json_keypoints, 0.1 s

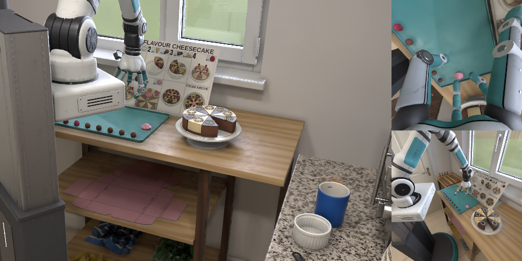R 429 319 121, -8 0 -100, 68 -73 -6, 56, tips 0 -36 147, 110 -36 132, 21 29 146, -21 29 147, -113 -37 129. Base. Camera -438 -1146 727, 58 71 -41, 79 -61 6
{"arm": {"points": [437.6, 318.7, 240.6, 402.6, 347.1, 123.1, 454.4, 291.4, 118.8], "thumb": [0.0, -36.3, 146.7], "index": [109.7, -35.8, 132.0], "middle": [21.3, 29.1, 146.4], "ring": [-21.3, 28.9, 146.6], "little": [-113.1, -36.6, 128.8]}, "base": [0.0, 0.0, 0.000]}

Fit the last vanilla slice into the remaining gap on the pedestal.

{"arm": {"points": [429.7, 380.0, 235.1, 390.3, 405.8, 118.3, 443.8, 351.2, 113.3], "thumb": [0.0, -35.9, 146.6], "index": [113.7, -37.0, 127.9], "middle": [21.4, 29.5, 146.4], "ring": [-21.3, 29.0, 146.6], "little": [-113.0, -36.3, 128.9]}, "base": [-0.3, 0.0, 0.000]}
